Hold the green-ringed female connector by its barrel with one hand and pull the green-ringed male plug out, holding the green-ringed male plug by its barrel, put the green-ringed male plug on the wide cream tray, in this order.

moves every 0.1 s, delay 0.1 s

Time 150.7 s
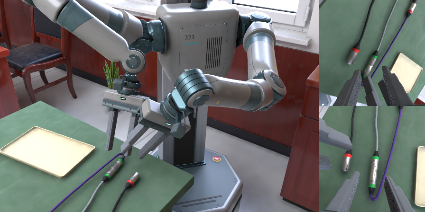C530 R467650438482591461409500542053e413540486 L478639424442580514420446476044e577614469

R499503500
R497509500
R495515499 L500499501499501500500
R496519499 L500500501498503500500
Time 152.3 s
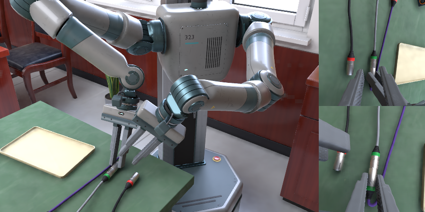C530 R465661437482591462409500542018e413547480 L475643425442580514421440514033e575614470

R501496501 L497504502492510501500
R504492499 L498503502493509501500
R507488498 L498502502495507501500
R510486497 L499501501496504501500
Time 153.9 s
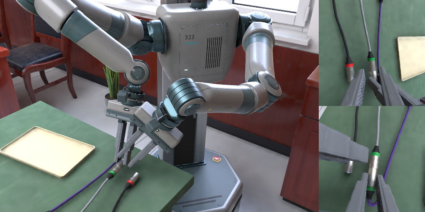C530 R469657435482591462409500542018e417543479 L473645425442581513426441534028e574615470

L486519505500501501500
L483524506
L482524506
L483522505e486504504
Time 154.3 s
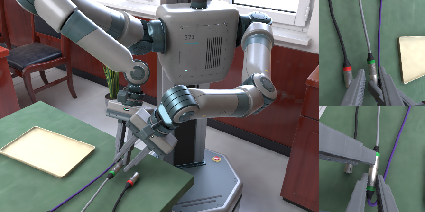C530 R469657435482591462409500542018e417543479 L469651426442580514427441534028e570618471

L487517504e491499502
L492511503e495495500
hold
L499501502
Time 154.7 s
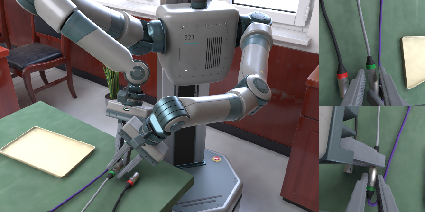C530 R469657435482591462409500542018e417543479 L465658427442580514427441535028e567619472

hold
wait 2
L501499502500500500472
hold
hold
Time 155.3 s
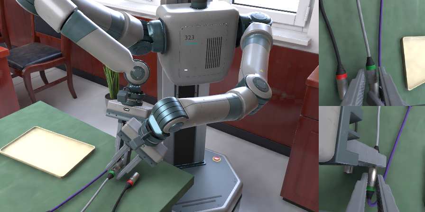C530 R469657435482591462409500542018e417543479 L464658427442580514427441535028e568619472

hold
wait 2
R501498502
R502498503
R503498506
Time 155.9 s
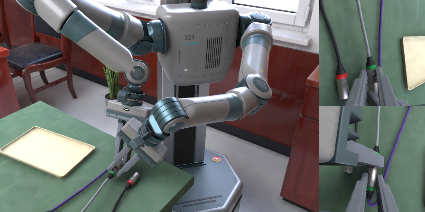C530 R469657435482591462409500542018e417543479 L464658427442580514427441535018e568619472

R505499510
R507499515 L500499500
R508499518
R509498519
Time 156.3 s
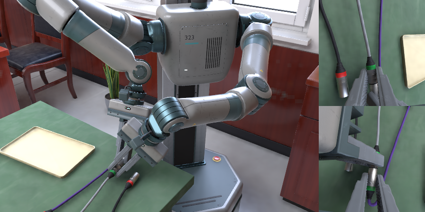C530 R470657437482590461409500542018e417543479 L464658428442580516427441535018e568619472

R507497516e499503498
R504495509e495507499
R502492505e491508501
R501490502e491506503
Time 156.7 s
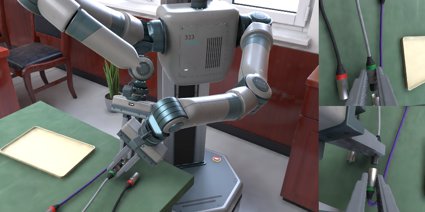C530 R472656442482591462409500542018e418543478 L464658427442580514427441534018e567619472

R501490502e494503503
R501492501
R501495501
hold
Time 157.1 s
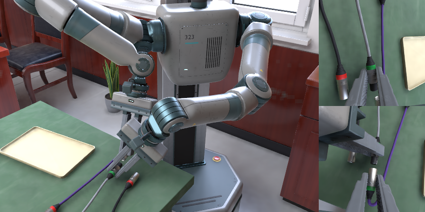C530 R472653442482591462409500542018e415544479 L464658427442580514427441534018e567619472

hold
R496497499500498500500
R489496498500496500500 L501499502
R472492496500490500500 L501500503499499498500
R457491497499485500500 L502502504498497496500
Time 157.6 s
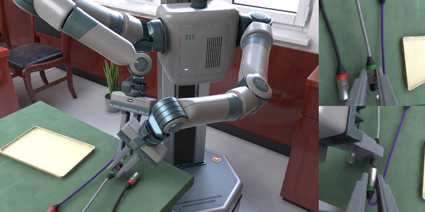C530 R471653441483591462408500540018e413544481 L464658427442580514427441534018e567619472

R452492500499484500500 L502503505497496495500
R456495505499485501500 L503503506497496494500
R462497507499486501500 L504503506498496494500
R466498507500487501500e452568549 L505503504498496494500
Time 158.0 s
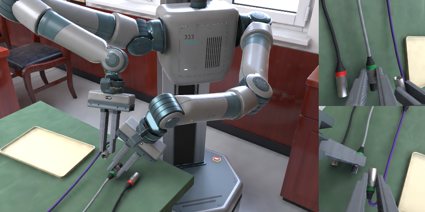C530 R458651441490591459404501527018e392556499 L464659428445583511424445533018e569619472

R471499507500490501500e460574541 L504502504
R480500506500491501500e471577528 L502501503499498497500
R488499504499492501500e482588515 L502500502499499498500
R486499505500493501500e489598512 L502500502
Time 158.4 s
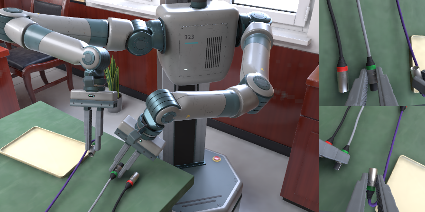C530 R447650443496591458401501512018e378579514 L465661429450586507419450531018e569618471

R483500506500495501500e495595513 L501500502499499499500
R478500508500495501500e500580517 L501500502
R479499508500495501500 L501499503499499499500
R479499508500494501500
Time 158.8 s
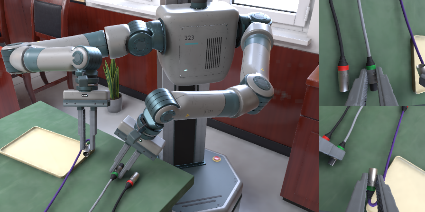C530 R442650444499590457400501504018e375609519 L465661429451587505418452531018e569618471

R471499509500490501500e507559525
R460500512500485501500e509562536 L501499501500500499500
R456503514500482501500e507553543
R458507514500482501500e505536543 L500499501500500499510
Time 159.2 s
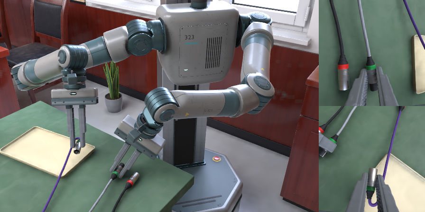C530 R434650446504590457400501493018e377629527 L466661430451587505418452531018e569618471

R469512511500486501500e503522535
R481517507500491501500e503516526 L501497501
R491519504500495501500 L503498500
R497519502 L504496500
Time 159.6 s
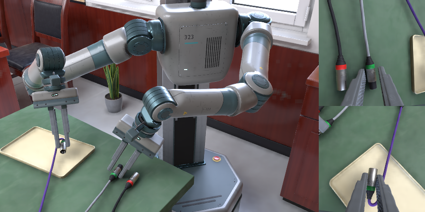C530 R423653450510590458403501477018e379639539 L465661430452588505417453531027e568617471

R500515502 L506487501
R500510501 L509476501
L513464501
L517455500500500500536
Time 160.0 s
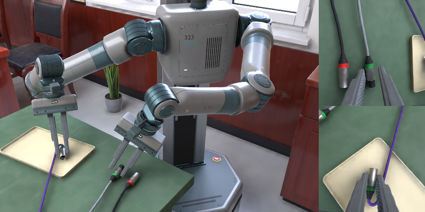C530 R421660450511590459404500474018e380643542 L467658430452588505417453530028e570616471

L518452500
R501499501 L517455500
L513466500
L508477501
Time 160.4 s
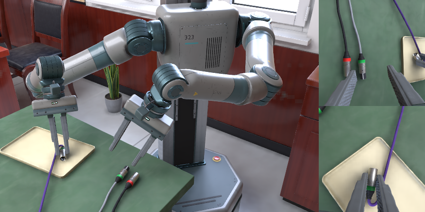C530 R421660450511590459404500474018e380643542 L471645429452588505417453530064e574609469

hold
L503494501
hold
hold
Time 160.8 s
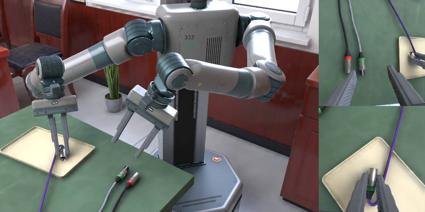C530 R421660450511590459404500474018e380643542 L474638429452588505417453530064e575606469

hold
R501499501500500500510
hold
hold
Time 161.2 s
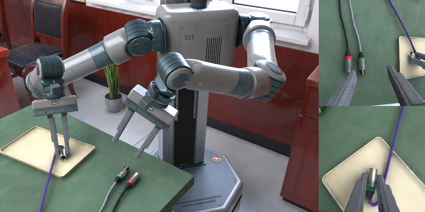C530 R421660450511590459404500474020e380643542 L474638429452588505417453530064e575606469

R500496502
R500493503
R499483505499500500500
R499471507e494485497
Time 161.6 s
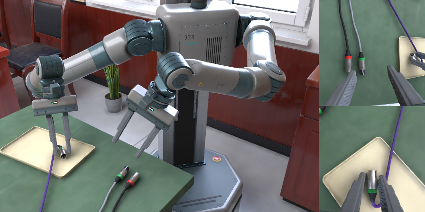C530 R421660451511590459404500474028e380643542 L474638429452588505417453530064e575606469

R499458509498500500500e490475497
R498449511497500499540e490472495
R498448511497500499540e489472497
R498451510496500499522e491474498
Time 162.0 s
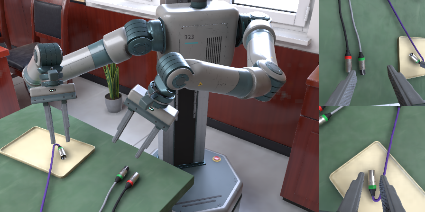C530 R421651452511590457403499474032e378637541 L474638429452588505417453530064e575605469

R499462508497500499500
R500474506
R500486504
hold
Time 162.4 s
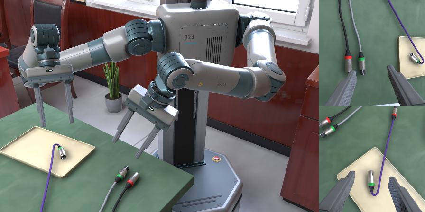C530 R420635455512588454403500474070e376630540 L474638429452588505417453530064e575605469

hold
R501498501
hold
hold
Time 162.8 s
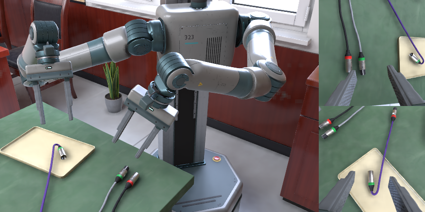C530 R420634456512588454403500474070e375630540 L474638429452588505417453530064e575605469

hold
hold
hold
hold
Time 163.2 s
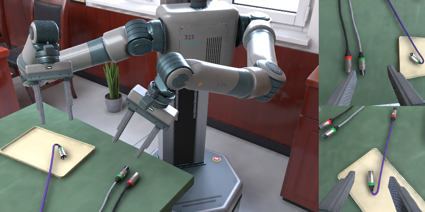C530 R420634456512588454403500474070e375630540 L474638429452588505417453530064e575605469

hold
hold
hold
hold
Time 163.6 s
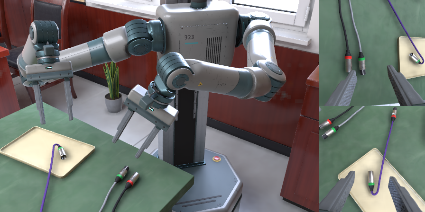C530 R420634456512588454403500474070e375630540 L474638429452588505417453530064e575605469

done
